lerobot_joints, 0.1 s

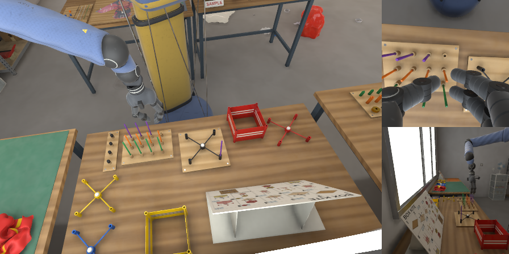R joints 88 67 -120 123 -59 -13 76, 520 -384 195, -2 10 -99, 42 90 8, 14, tips 0 -19 177, 15 17 179, -15 17 178. Torso joints 886. Base. Camera 1109 -499 869, -53 27 -80, 53 85 -7
{"j1.pos": 88.4, "j2.pos": 66.8, "j3.pos": -119.8, "j4.pos": 122.8, "j5.pos": -59.3, "j6.pos": -12.9, "j7.pos": 76.0, "grip.pos": 9, "thumb_x.pos": 0.0, "thumb_y.pos": -19.1, "thumb_z.pos": 176.5, "index_x.pos": 15.2, "index_y.pos": 17.4, "index_z.pos": 178.5, "middle_x.pos": -15.2, "middle_y.pos": 17.1, "middle_z.pos": 178.1, "t1.pos": 886.0, "forward.pos": 0.0, "left.pos": 0.0, "turn_left.pos": 0.0}

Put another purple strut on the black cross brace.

{"j1.pos": 87.3, "j2.pos": 70.4, "j3.pos": -120.2, "j4.pos": 124.0, "j5.pos": -58.9, "j6.pos": -14.1, "j7.pos": 73.1, "grip.pos": 10, "thumb_x.pos": 0.0, "thumb_y.pos": -20.0, "thumb_z.pos": 176.8, "index_x.pos": 15.2, "index_y.pos": 17.4, "index_z.pos": 178.5, "middle_x.pos": -15.2, "middle_y.pos": 16.5, "middle_z.pos": 178.1, "t1.pos": 886.2, "forward.pos": 0.0, "left.pos": 0.0, "turn_left.pos": 0.0}
